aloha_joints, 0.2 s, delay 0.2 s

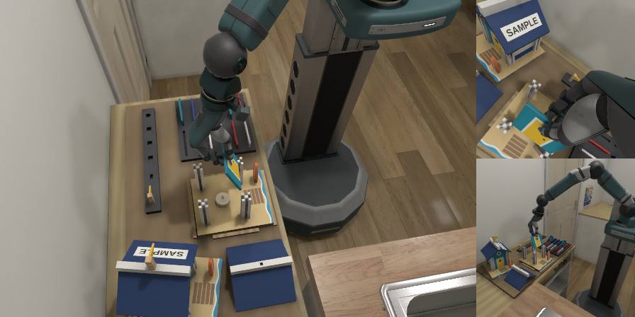R joints 56 44 84 37 39, 429 -485 1088, 18 42 -89, 0 -90 -43, 2, tips 15 38 124, 22 55 125, 4 55 125. Torso joints 807. Base. Camera 866 -542 1741, -54 11 -83, 19 98 1
[0.975, 0.767, 1.468, 0.651, 0.688, 0.03, 0.015, 0.038, 0.124, 0.022, 0.055, 0.125, 0.004, 0.055, 0.125, 0.807, 0.000, 0.000, 0.000]

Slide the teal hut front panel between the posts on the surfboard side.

[0.963, 0.787, 1.451, 0.659, 0.704, 0.00, 0.016, 0.042, 0.123, 0.021, 0.053, 0.124, 0.004, 0.053, 0.125, 0.807, 0.000, 0.000, 0.000]
